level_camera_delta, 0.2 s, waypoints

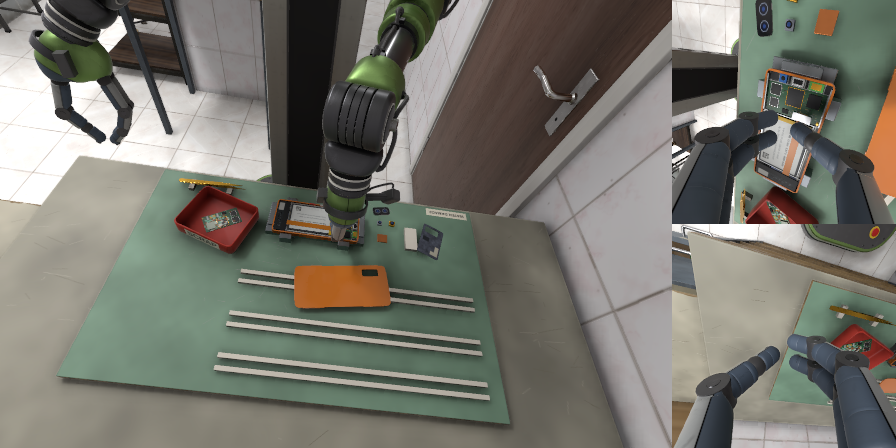R -336 407 434, 7 97 -25, 97 0 26, 8, tips 0 -13 145, 12 12 147, -12 12 147. L 60 483 353, -1 93 37, 2 37 -93, 12, tips 0 15 146, 12 -14 147, -12 -14 147. Base. Camera 1388, 10 82 57, 99 -13 0

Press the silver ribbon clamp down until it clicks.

R500500500t500500500i500500500m500500500 L505512499500500500501t500500500i500500500m500500500 B500500500
